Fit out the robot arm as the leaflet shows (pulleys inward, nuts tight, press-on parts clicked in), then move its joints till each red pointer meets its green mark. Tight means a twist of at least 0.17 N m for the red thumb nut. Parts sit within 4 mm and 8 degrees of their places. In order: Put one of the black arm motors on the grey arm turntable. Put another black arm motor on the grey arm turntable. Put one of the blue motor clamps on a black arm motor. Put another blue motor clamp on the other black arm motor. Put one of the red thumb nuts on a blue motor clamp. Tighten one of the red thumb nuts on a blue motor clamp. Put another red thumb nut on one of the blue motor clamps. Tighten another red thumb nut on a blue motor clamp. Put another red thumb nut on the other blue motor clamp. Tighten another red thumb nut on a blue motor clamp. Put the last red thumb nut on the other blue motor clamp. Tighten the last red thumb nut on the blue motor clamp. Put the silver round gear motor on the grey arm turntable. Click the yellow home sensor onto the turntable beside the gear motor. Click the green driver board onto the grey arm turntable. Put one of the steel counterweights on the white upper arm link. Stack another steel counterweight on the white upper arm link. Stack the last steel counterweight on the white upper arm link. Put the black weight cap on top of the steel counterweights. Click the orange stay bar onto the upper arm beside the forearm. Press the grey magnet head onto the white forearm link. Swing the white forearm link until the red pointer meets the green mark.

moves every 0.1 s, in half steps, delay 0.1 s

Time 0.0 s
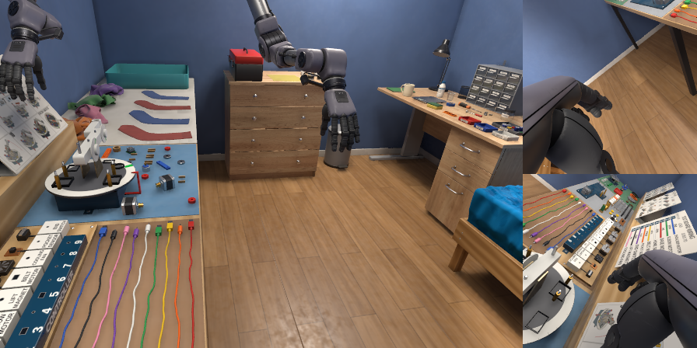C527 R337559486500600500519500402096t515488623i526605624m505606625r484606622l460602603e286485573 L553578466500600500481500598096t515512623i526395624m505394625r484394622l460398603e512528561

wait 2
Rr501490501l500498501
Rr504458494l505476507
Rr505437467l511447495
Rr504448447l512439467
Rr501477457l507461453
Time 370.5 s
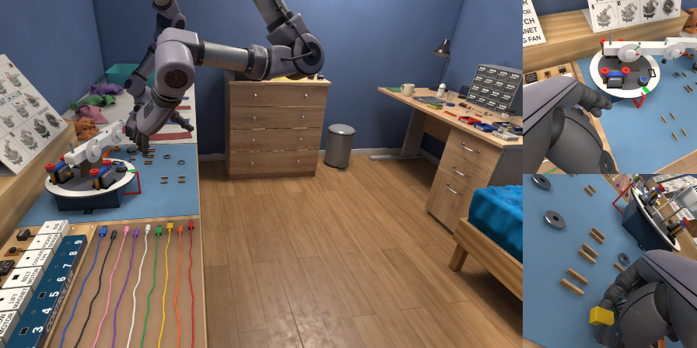C527 R377634566484598492507493401007t514531624i522561626m505545565r488542557l472539552e409514608 L443571441523581554594468509096t515512623i526395624m505394625r484394622l460398603e525523458

hold
Rt500495500i500503499
Rt501491501i501508500m500499503r500499503l500499502
Rt501490501i501508499m500499505r500499505l500499504
Rt501489501i500504500m500500506r500499506l500499505
R500500504t501489501m500500506r500499505l500499504
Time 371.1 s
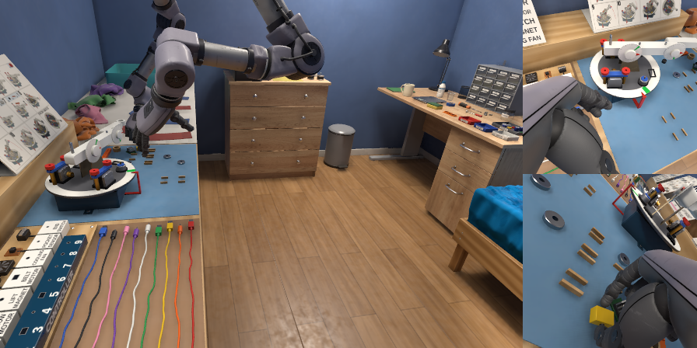C527 R377634565484598491507492401012t515528623i522568626m505544568r488541560l473538554e409514608 L443571441523581554594468509096t515512623i526395624m505394625r484394622l460398603e525523458

R500482504t501489502l500500503
R500462504t501491502r500500502l500500502
R500454500t500501500m500500501r500500501
R501460497t499507500r500500501
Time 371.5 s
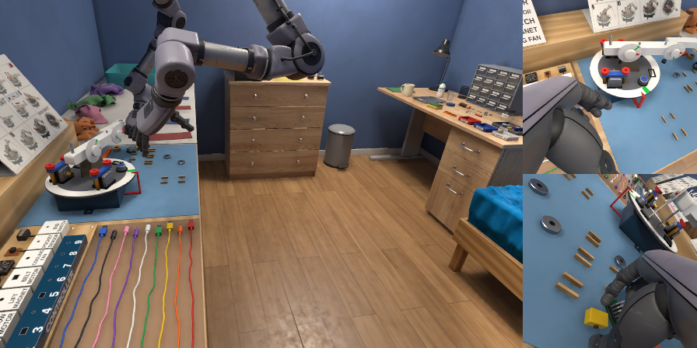C527 R377631566485598492507493401023t516518625i522568625m505544573r489540565l473538558e409511612 L443571441523581554594468509096t515512623i526395624m505394625r484394622l460398603e525523458

R501478497
R499494498
Rt500502500
hold
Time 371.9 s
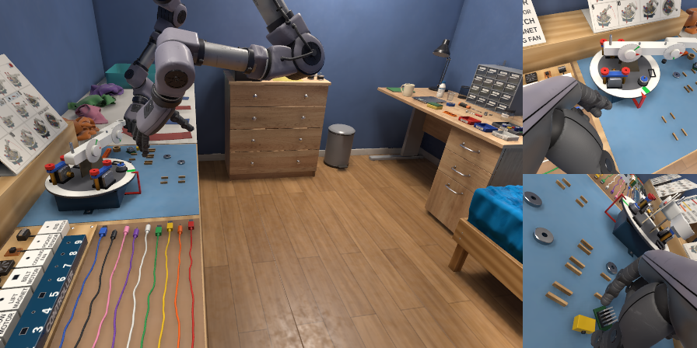C527 R377625565485598492507493401017t515524625i522568625m505544574r489540566l473538559e409506615 L443571441523581554594468509096t515512623i526395624m505394625r484394622l460398603e525523458

R500500500501502497500t500499499i500502500
R505500498498510486500t500495499i500505500
R510500493495522469500t500495500
R514498492496532456500
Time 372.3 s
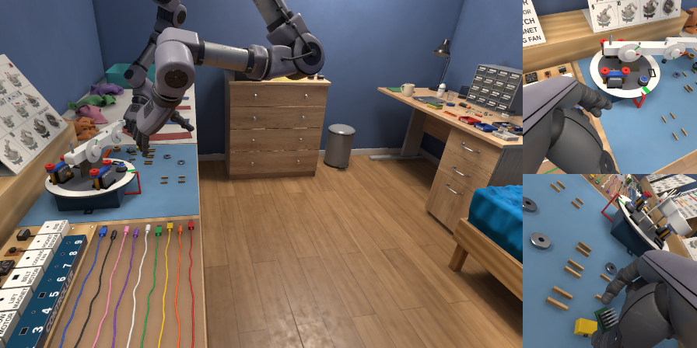C527 R378625565492599491501491400021t515522624i523571626m505544574r489540566l473538559e409506615 L443571441523581554594468509096t515512623i526395624m505394625r484394622l460398603e525523458

R517496488498538446500
R516496486499540444500
R514494487500542441500
R512492488503542442500
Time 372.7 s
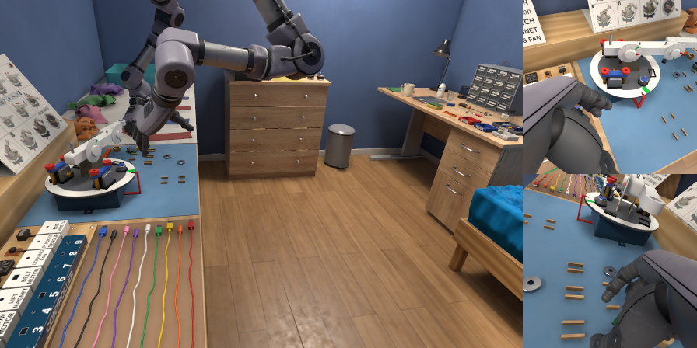C527 R383624562529595487469496405024t515519625i523573626m505544574r489540566l473538559e407508614 L443571441523581554594468509096t515512623i526395624m505394625r484394622l460398603e525523458

R509492490505542443500
R507492490507540442500
R505490491509540441500
R503488492512540442500
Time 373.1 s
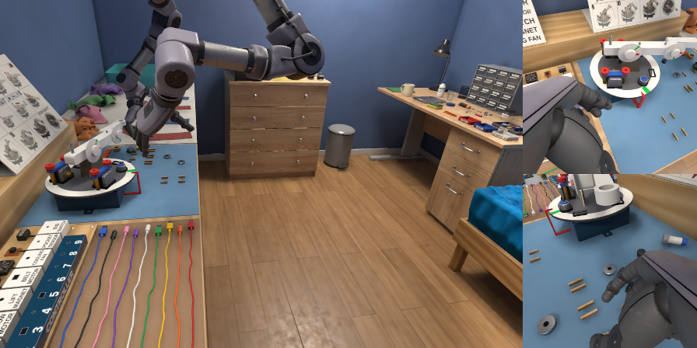C527 R386621559562575476444520419024t515519625i523573626m505544574r489540566l473538559e405511612 L443571441523581554594468509096t515512623i526395624m505394625r484394622l460398603e525523458

R502490490516540443500
R499492492517540444500
R497492493519540444500
R493492494522540445500
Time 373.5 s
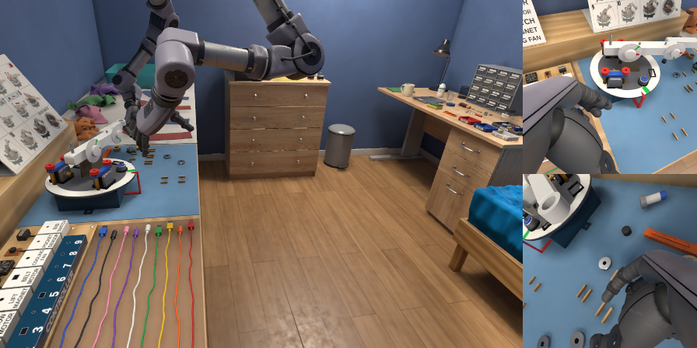C527 R387618557579547461439554442024t515519625i523573626m505544574r489540566l473538559e402513610 L443571441523581554594468509096t515512623i526395624m505394625r484394622l460398603e525523458

R492494492522540445500
R491496495524538446500
R489498496527536447500
R488500497529538446500
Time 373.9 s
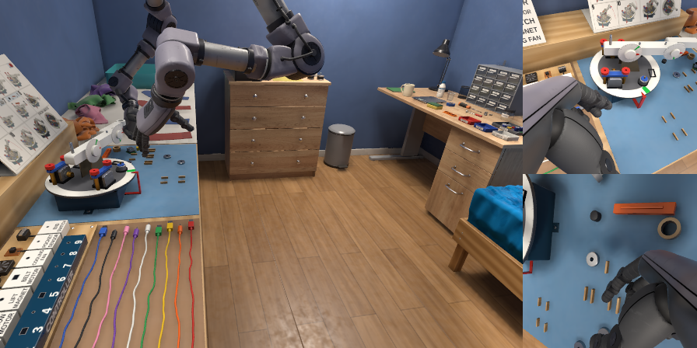C527 R385615555579522443456585471024t515519625i523573626m505544574r489540566l473538559e400516608 L443571441523581554594468509096t515512623i526395624m505394625r484394622l460398603e525523458

R488502499529538448500
R489504500532538449500
R489504500532536449500
R488506503533534451500
